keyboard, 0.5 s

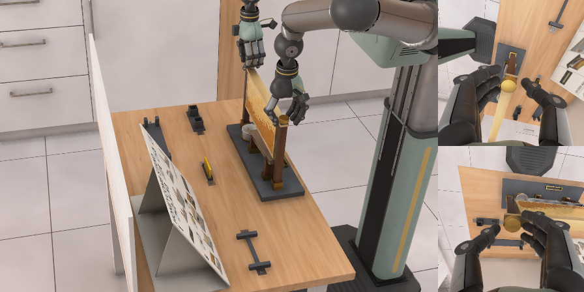R 125 981 1821, 2 100 -5, 43 -5 -90, 39, tips 0 -28 145, 23 27 146, 0 28 147, -23 24 146. L 217 982 1492, 5 100 2, -90 5 -42, 37, tips 0 27 145, 23 -25 146, 0 -27 147, -23 -26 146. Base. Camera 1266, 2 59 81, 100 -3 0

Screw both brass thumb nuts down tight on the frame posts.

R> d2 r1 s5 q51 x3 middle 0 -2 0 ring 0 1 1 L> r2 w1 q3 x1
